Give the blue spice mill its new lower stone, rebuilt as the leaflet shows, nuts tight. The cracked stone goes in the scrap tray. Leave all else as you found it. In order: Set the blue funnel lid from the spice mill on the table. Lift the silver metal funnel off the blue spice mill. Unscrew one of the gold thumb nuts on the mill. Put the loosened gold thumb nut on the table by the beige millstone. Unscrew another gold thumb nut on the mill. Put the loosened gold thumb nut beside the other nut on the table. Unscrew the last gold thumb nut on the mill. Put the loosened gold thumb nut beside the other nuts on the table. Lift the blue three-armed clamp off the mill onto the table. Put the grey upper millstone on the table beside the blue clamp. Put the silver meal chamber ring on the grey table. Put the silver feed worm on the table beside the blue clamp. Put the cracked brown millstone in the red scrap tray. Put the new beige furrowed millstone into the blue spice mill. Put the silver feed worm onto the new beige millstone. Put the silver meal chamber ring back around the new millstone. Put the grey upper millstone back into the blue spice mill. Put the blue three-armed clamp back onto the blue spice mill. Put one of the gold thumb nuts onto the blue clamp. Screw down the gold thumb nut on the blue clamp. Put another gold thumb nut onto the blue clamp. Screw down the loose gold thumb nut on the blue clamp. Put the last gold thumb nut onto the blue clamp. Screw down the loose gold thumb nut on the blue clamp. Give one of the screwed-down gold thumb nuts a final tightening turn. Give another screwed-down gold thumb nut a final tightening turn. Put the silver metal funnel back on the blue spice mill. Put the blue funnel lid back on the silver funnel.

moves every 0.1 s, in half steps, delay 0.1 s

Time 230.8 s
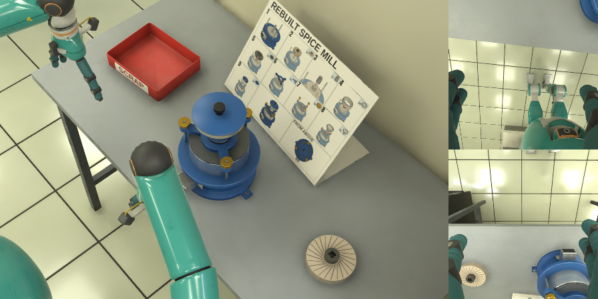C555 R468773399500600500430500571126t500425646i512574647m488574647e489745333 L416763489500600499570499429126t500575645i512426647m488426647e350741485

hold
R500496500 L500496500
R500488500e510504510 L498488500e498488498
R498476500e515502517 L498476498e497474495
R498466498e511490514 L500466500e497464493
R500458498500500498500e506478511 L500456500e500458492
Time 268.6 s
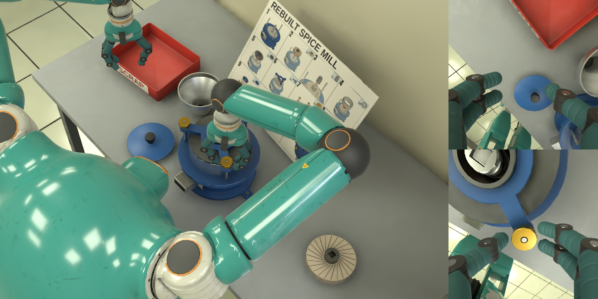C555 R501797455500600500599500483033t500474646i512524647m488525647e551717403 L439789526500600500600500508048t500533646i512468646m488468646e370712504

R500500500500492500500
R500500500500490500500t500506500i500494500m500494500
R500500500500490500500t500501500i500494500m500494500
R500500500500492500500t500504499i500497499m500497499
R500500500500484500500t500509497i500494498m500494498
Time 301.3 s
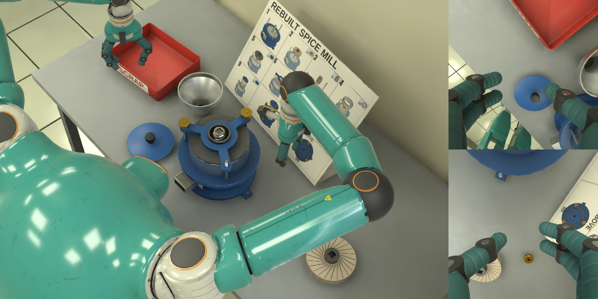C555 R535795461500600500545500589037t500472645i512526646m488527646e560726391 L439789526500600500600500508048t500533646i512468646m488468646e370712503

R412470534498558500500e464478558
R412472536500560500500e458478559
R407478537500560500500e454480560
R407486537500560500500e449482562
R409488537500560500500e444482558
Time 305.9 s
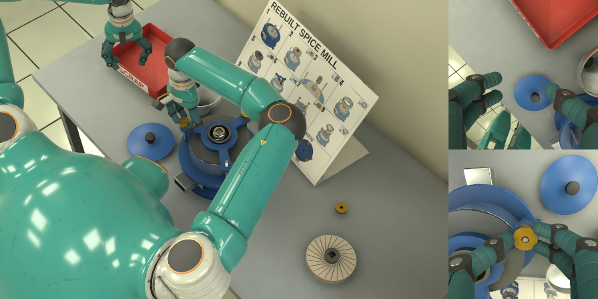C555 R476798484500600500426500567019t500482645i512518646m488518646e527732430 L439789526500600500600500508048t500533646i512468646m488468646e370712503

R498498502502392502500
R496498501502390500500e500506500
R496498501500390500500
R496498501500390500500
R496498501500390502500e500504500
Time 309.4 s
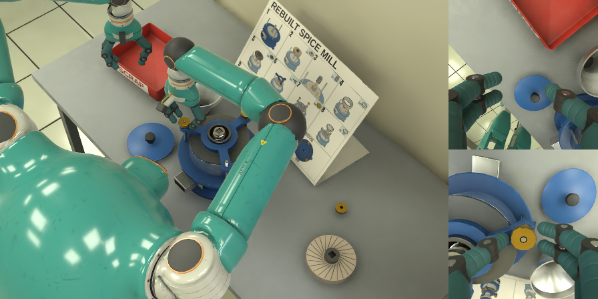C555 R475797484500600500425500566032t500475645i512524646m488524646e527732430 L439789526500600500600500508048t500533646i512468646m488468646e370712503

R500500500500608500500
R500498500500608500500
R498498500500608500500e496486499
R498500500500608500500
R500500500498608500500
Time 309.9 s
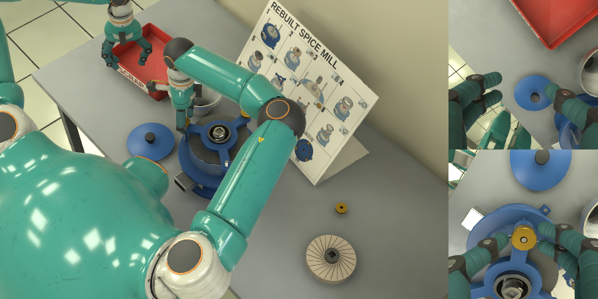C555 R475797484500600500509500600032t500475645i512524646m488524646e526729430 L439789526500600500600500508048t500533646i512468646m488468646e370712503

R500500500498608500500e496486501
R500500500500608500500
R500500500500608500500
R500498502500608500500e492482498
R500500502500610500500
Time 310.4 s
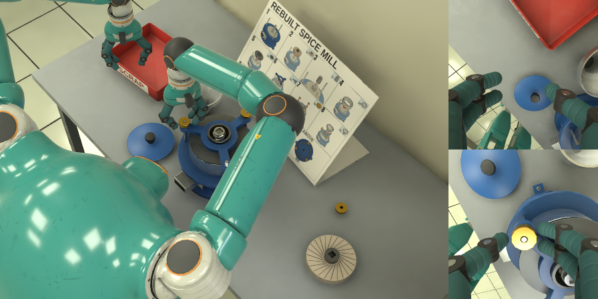C555 R475797484500600500594500534032t500475645i512524646m488524646e525725430 L439789526500600500600500508048t500533646i512468646m488468646e370712504

R500500500500600500500
R500502500498562500500
R500500500500522500500
R500500500
hold
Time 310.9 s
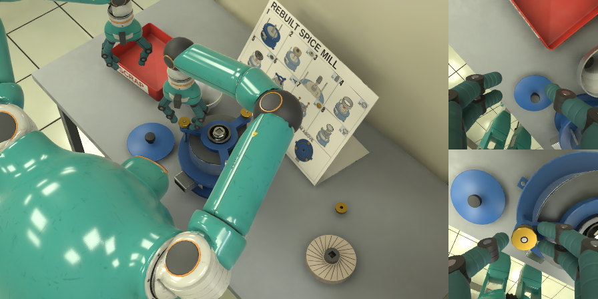C555 R475797485500600500597501476032t500475645i512524646m488524646e524723430 L439789526500600500600500508048t500533646i512468646m488468646e370712503

Rt500504500i500496500m500497500
R500500500498496500500m500496500
R498500500498492500500t500504500i500496500
R498500500500490500500t500504500i500496500m500496500
R500500500502490500500t500505500i500496500m500496500
R500500500500492500500t500499500i500499500m500496500
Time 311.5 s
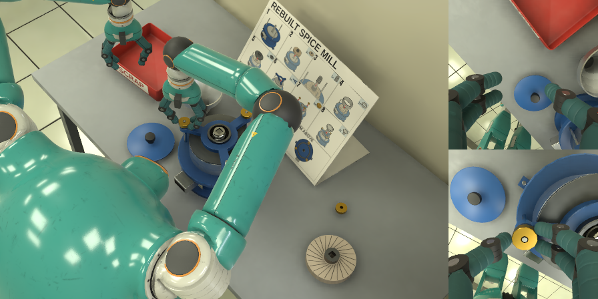C555 R475797484500600500598500481025t500479645i512520646m488520646e524723430 L439789526500600500600500508048t500533646i512468646m488468646e370712503

R500500500500484500500t500502499i500498499m500499500
R500500500500448500500t500508497i500495498m500496498
R500500500500410500500t500513495i500491497m500493497e504508501
R500500500500394500500t500513495i500490497m500492497
R500498500502392500500
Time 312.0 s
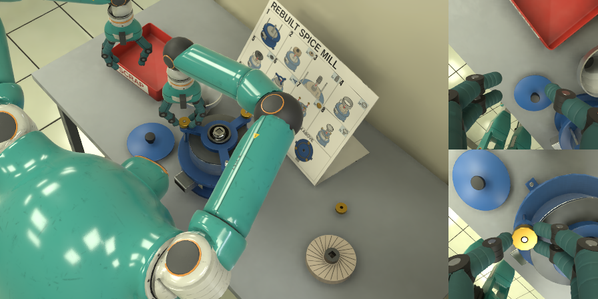C555 R475797484500600500598500521021t500480645i512519646m488519646e525724430 L439789526500600500600500508048t500533646i512468646m488468646e370712504

R500498500502392500500t500512496m500492498e504510499
R502498500500390500500
R500498502500390500500
R500500502500390502500e504510501
R500498502500390502500
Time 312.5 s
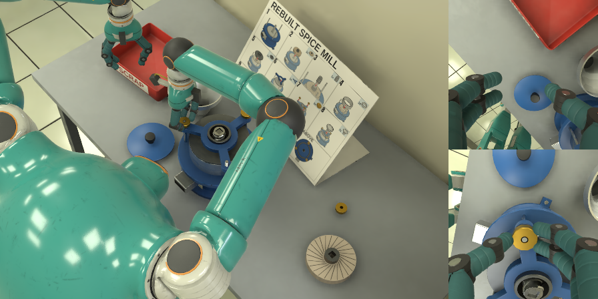C555 R475797484500600500531500595021t500481645i512518646m488518646e526728430 L439789526500600500600500508048t500533646i512468646m488468646e370712503

R500498502500392500500
R500498502500392500500
R500498502500392500500e500506500
R500500502502390500500
R498500502502392502500
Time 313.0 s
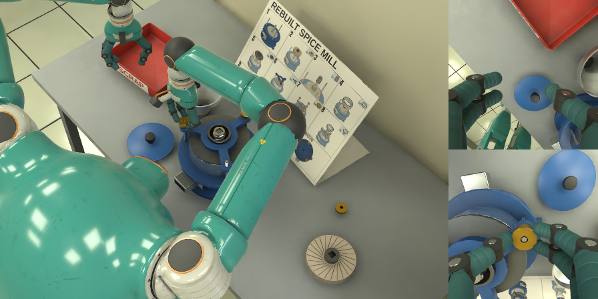C555 R475797484500600500434500575021t500480645i512518646m488518646e527731430 L439789526500600500600500508048t500533646i512468646m488468646e370712504

R500498502500390502500e500506500
R498498502500390500500
R498498502500390500500
R498500502500390500500
R498500500500390500500e500502502
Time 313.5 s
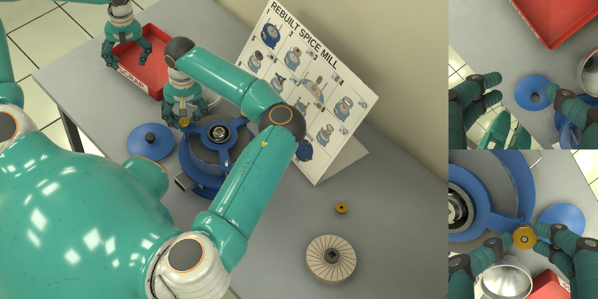C555 R475797485500600500402500481021t500480645i512519646m488518646e527734430 L439789526500600500600500508048t500533646i512468646m488468646e370712503

R498498500500390500500
R498498500500392500500
R498498500500390500500
R498498500500390502500e500502500
R498500500500390502500
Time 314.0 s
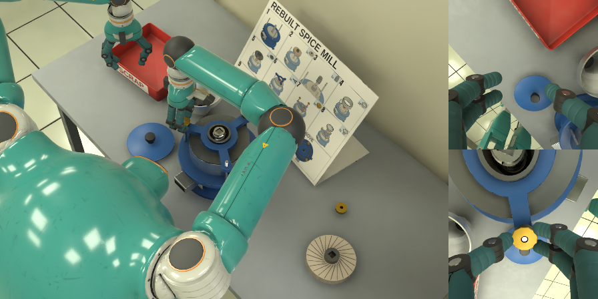C555 R475797485500600500467500406021t500481645i512519646m488518646e527736431 L439789526500600500600500508048t500533646i512468646m488468646e370712504

R498498500502392500500
R500498500502398500500
R500500500500436500500e500498500
R500500500500478500500
hold
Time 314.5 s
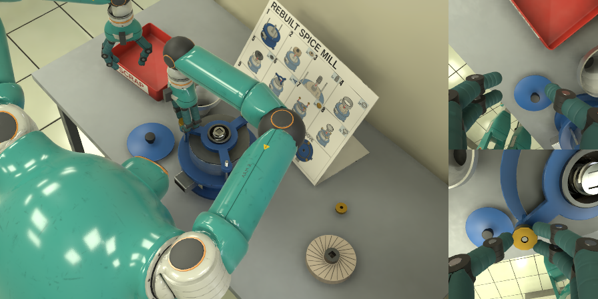C555 R475797485500600500553500415021t500481645i512519646m488518646e527737431 L439789526500600500600500508048t500533646i512468646m488468646e370712504

hold
R500498500500504500500t500506498i500495499m500496499
R500498500500510500500t500501500i500499500m500499500
R500500500500518500500t500498500i500502500m500501500
R500500500500530500500t500497500i500503500m500503500
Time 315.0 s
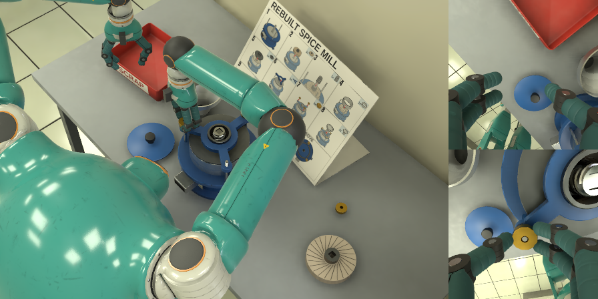C555 R475797485500600500553500415021t500481645i512519647m488519647e527736431 L439789526500600500600500508048t500533646i512468646m488468646e370712504

R500500500500560500500t500496500i500504500m500504500
R502500500500592500500
R502500500498606500500e498490500
R500500500498610500500t500499500m500502500
R500500500500608498500t500499500i500501500
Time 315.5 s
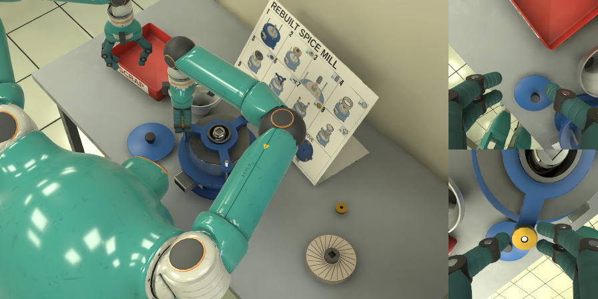C555 R475797485500600500499500400030t500476646i512523647m488523647e527736431 L439789526500600500600500508048t500533646i512468646m488468646e370712504

R500500498500608500500
R500500498500610500500t500499500e500490498
R500500500500610500500
R500498500500608500500
R500500498498608500500e500492500
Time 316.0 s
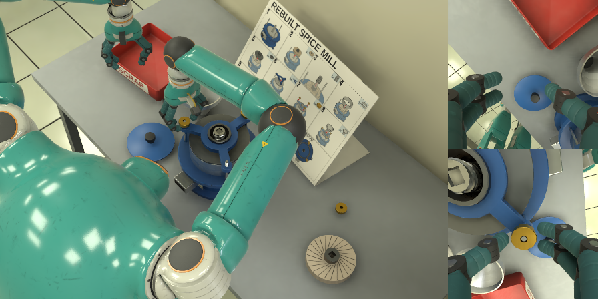C555 R475797485500600500408500460033t500475646i512524647m488524647e527734430 L439789526500600500600500508048t500533646i512468646m488468646e370712503

R500500498498608500500
R500500500500608500500
R500500500500610500500e498488500
R500500500500608500500
R500500500500608500500
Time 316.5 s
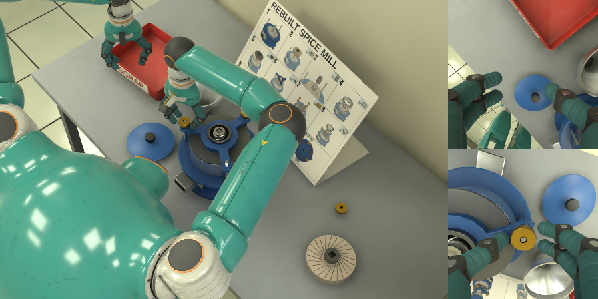C555 R475797484500600500413500550033t500475646i512524647m488524647e527732430 L439789526500600500600500508048t500533646i512468646m488468646e370712504

R498500500500608500500
R498500500498610500500e496484499
R500500500498610500500
R500498500500608498500
R500500500500608498500
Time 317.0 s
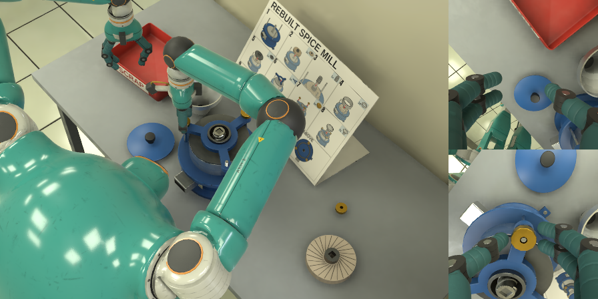C555 R475797484500600500509500600033t500475646i512524647m488524647e526729430 L439789526500600500600500508048t500533646i512468646m488468646e370712504

R500500500500608500500e496484499
R498500500500610500500
R498500500500610500500
R500500502500608500500
R502500502500608500500e492482498
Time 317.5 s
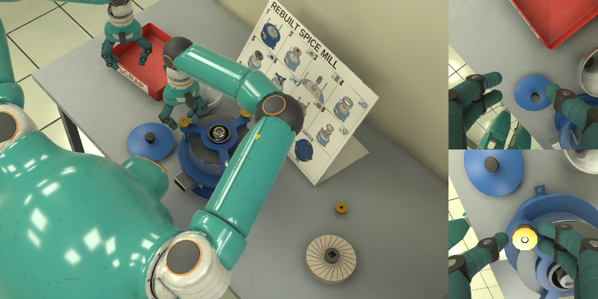C555 R475797484500600500591500542033t500475646i512524647m488524647e525725430 L439789526500600500600500508048t500533646i512468646m488468646e370712504

R500500500500600500500
R500498500500564500500
hold
hold
hold
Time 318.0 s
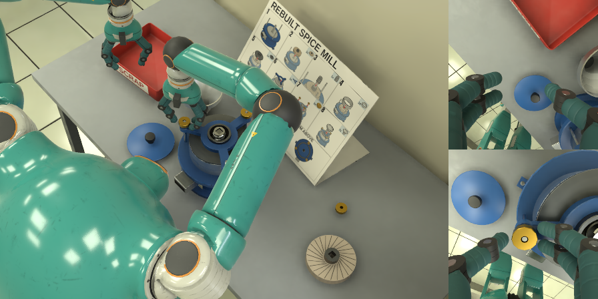C555 R475797485500600500597500474033t500475646i512524647m488524647e524722430 L439789526500600500600500508048t500533646i512468646m488468646e370712503

R498500500500496500500t500504500i500495500m500495500
R498500500500492500500t500505500i500494500m500494500
R500502500500490500500t500505500
R500500500500490500500t500505500i500494500m500494500
R500500500500492500500t500501499i500498499m500498499
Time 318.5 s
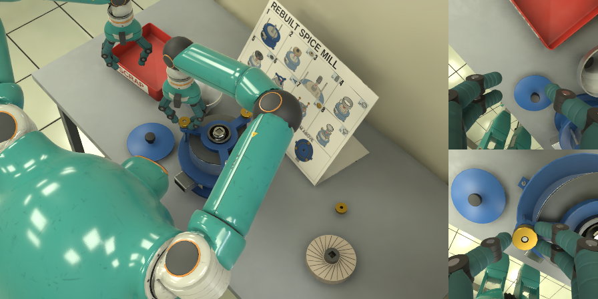C555 R475797485500600500598500479025t500479646i512520647m488520647e524723430 L439789526500600500600500508048t500533646i512468646m488468646e370712503

R500500500500484500500t500506498i500495498m500495498
R498500500500448500500t500511496i500492497m500492497
R498500500500410500500t500513495i500490496m500490496e504508503
R500500500500394500500
R500498500500392500500t500512496i500489497m500489497
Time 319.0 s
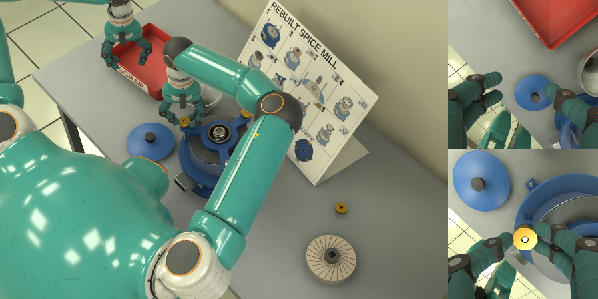C555 R475797484500600500598500519021t500481645i512519647m488519647e524724430 L439789526500600500600500508048t500533646i512468646m488468646e370712504

R500498500502390500500m500490497e504512499
R500500500502390502500
R500500500500392502500
R500500502500392500500e502510502
R500500502500390500500
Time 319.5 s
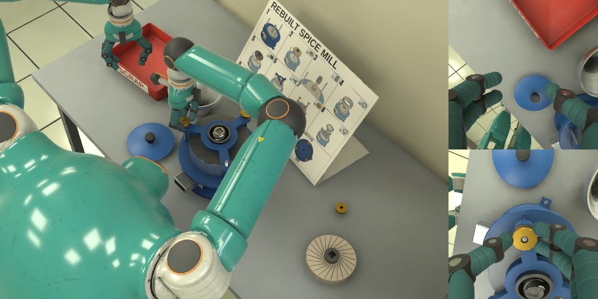C555 R475797484500600500533500594021t500481645i512518647m488518646e526729430 L439789526500600500600500508048t500533646i512468646m488468646e370712503

R500500502500390500500
R500500502500390500500e500508500
R500500502500390500500
R500500502500390500500
R498500502500390502500
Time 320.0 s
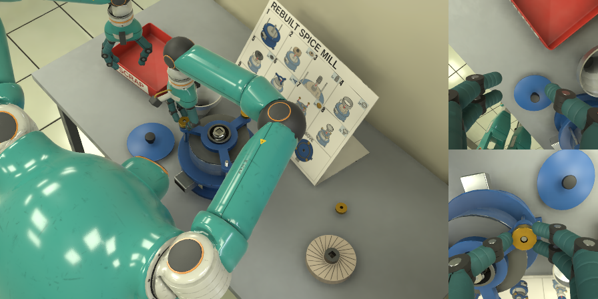C555 R475797484500600500443500582021t500480645i512518647m488518646e527731430 L439789526500600500600500508048t500533646i512468646m488468646e370712503

R498500502500390502500e500504500
R498500502500390500500
R498498502502390500500
R498500502500388500500
R498500502500390500500e500504502
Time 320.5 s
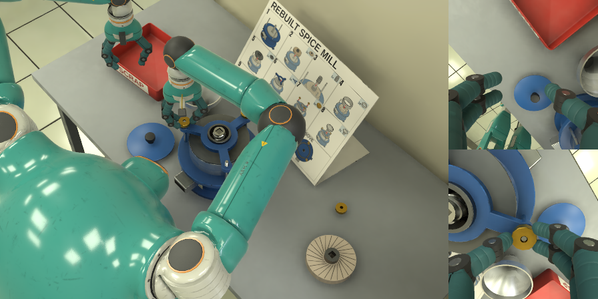C555 R475797485500600500402500481021t500480645i512518647m488518646e527734430 L439789526500600500600500508048t500533646i512468646m488468646e370712503

R498500502500390500500
R498500500500390500500
R498498500500392502500e500504500
R498500500500390502500
R498500500500390500500
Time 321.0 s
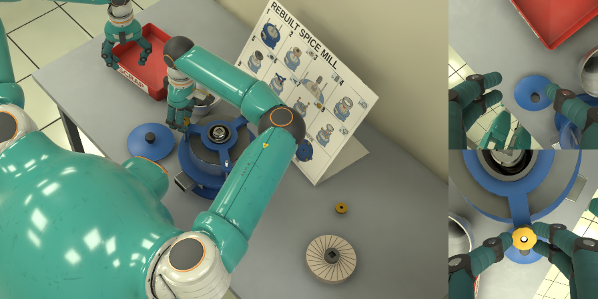C555 R475797485500600500466500406021t500480645i512518647m488518646e527735431 L439789526500600500600500508048t500533646i512468646m488468646e370712504

R498498500500388500500e498502500
R498500500500396500500
R498500500500436500500
hold
hold
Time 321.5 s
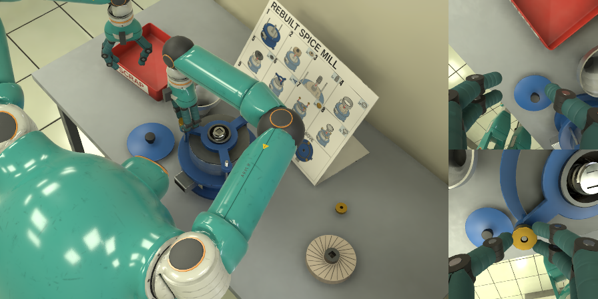C555 R475797485501600500553499415021t500480645i512518647m488518646e527737431 L439789526500600500600500508048t500533646i512468646m488468646e370712503

hold
R500500500500504500500t500507498i500495498m500496499
R500500500500508500500t500501500i500499500m500499500
R500500500500516500500t500498500i500502500m500501500
R500500500500530500500t500497500i500503500m500502500
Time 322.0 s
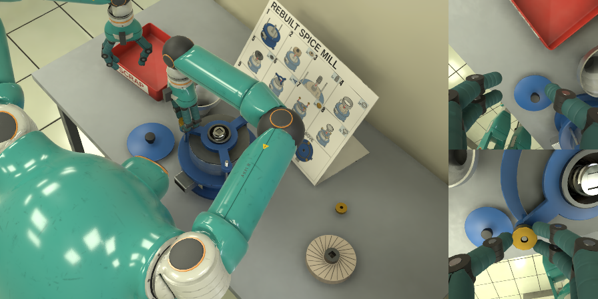C555 R475797485500600500552500414022t500480646i512519647m488519647e527737431 L439789526500600500600500508048t500533646i512468646m488468646e370712503

R500500500500562500500t500496500i500504500m500503500
R500500500500592500500t500496500i500505500m500505500e500492500
R502500500500606500500m500504500
R502500500500610500500
R500500500500608500500e500492500
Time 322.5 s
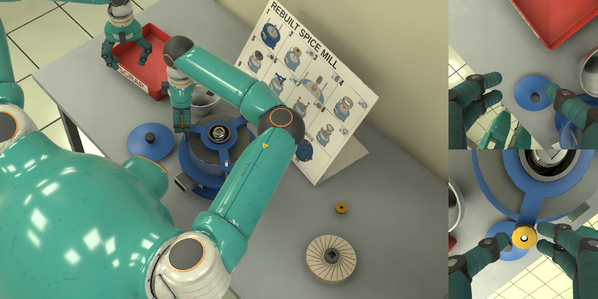C555 R475797485500600500488500401032t500475646i512524647m488524647e527736431 L439789526500600500600500508048t500533646i512468646m488468646e370712503

R500500500500608498500
R500500500500608500500
R500500498500610500500e500492498
R502500498498608500500
R500500500498610500500
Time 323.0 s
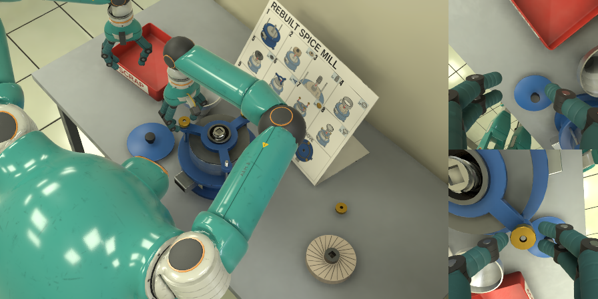C555 R475797485500600500408500460034t500474646i512525647m488525647e527734430 L439789526500600500600500508048t500533646i512468646m488468646e370712504

R498502500500608500500e500492500
R500500498500608500500
R500498498500608500500
R500500500500608500500e496488499
R500500500500610500500
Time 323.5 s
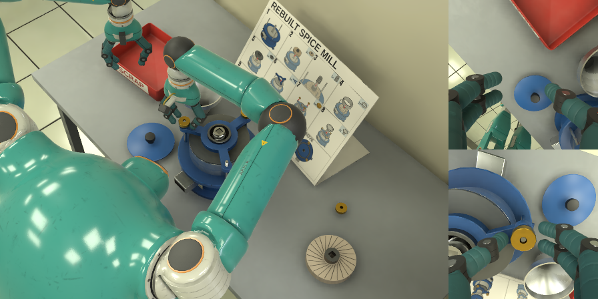C555 R475797484500600500419500559034t500474646i512525647m488525647e527732430 L439789526500600500600500508048t500533646i512468646m488468646e370712504

R500500500500608500500
R498502500498608500500e498490502
R498500500498608500500
R500500500500608498500
R500500500500608498500e496484497
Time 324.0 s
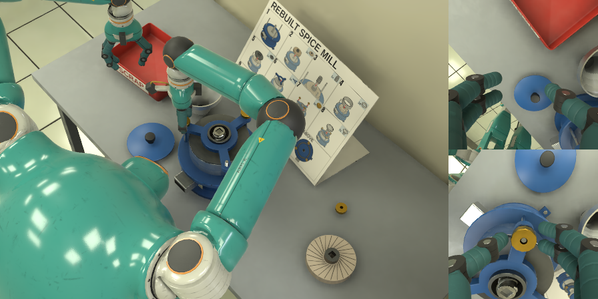C555 R475797484500600499510501599034t500474646i512525647m488525647e526729430 L439790526499600500600501508048t500533646i512468646m488468646e370712504

R500500500500608500500
R500498502500610500500
R500502502500610500500e496486499
R498500502500608500500
R500498500500608500500
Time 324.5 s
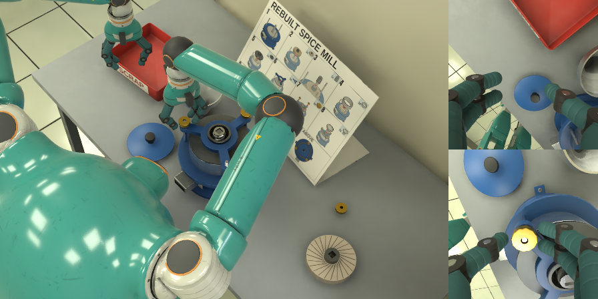C555 R475797484500600500586500551034t500474646i512525647m488525647e525726430 L439789526500600500600500508048t500533646i512468646m488468646e370712504

R500500500500602500500e494484499
R500500500500562500500
R500500500500520500500
hold
hold
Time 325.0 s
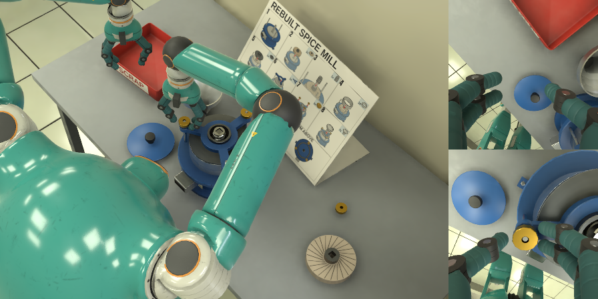C555 R475797485500600500597500474034t500474646i512525647m488525647e524723430 L439789526500600500600500508048t500533646i512468646m488468646e370712503

R500500500500496500500t500505500i500494500m500495500
R500500500500492500500t500506500m500494500
R500500500500490500500i500494500
R500500500500490500500t500506500i500493500m500494500
R500500500500492500500t500503499i500497499m500497499
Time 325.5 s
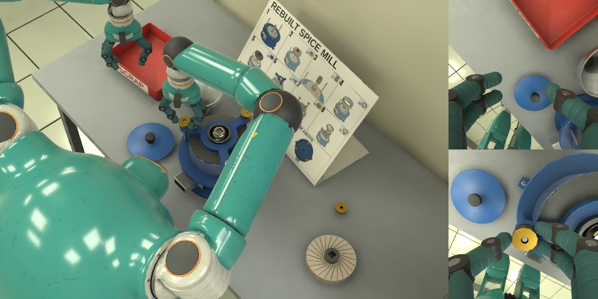C555 R475797485500600500598500479025t500479646i512521647m488520647e524723430 L439789526500600500600500508048t500533646i512468646m488468646e370712503

R500500500500484500500t500508497i500493497m500494498
R500500500500448500500t500512495i500490496m500491496
R500500500500410500500t500514494i500489496m500490496
R500500500500394500500t500514495i500489496m500489496e504510501
R500498500500390500500
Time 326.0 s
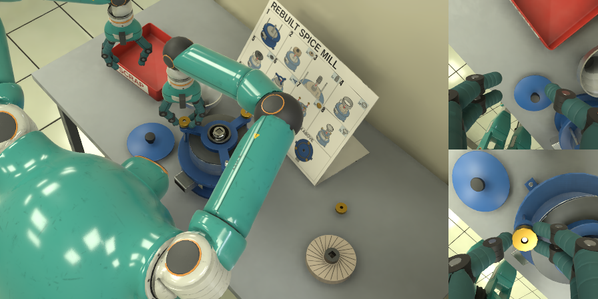C555 R475797484500600500600500509022t500480646i512519647m488519647e525725430 L439789526500600500600500508048t500533646i512468646m488468646e370712503

R502498500500390500500
R502498500500392500500
R502498500502390502500e504508499
R500498500500390502500
R500498502500390500500
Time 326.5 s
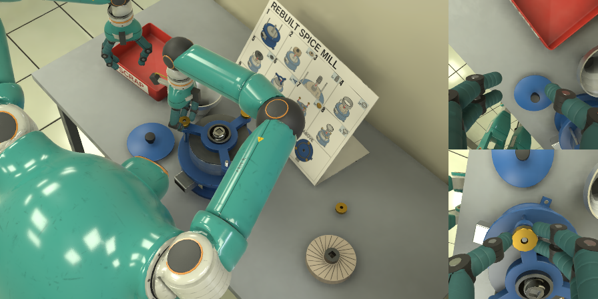C555 R475797484500600500533500594021t500480645i512518647m488518646e526728430 L439789526500600500600500508048t500533646i512468646m488468646e370712503

R500500502500392500500
R500498502502392500500e502506500
R500498502500390502500
R500498502500390502500
R500498502500390500500e500504500
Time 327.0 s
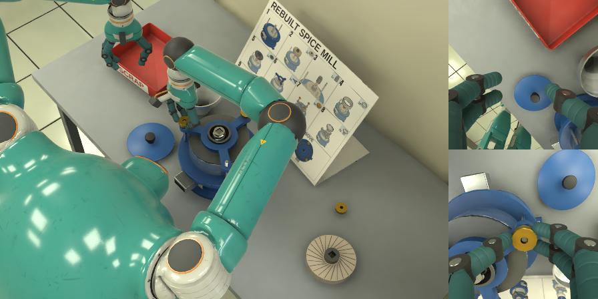C555 R475797484500600500435500576021t500480646i512518646m488518646e527732430 L439789526500600500600500508048t500533646i512468646m488468646e370712504

R500498502502390500500
R498498502500392500500
R498498502500392500500e500506502
R498498502500390502500
R498498502500390502500
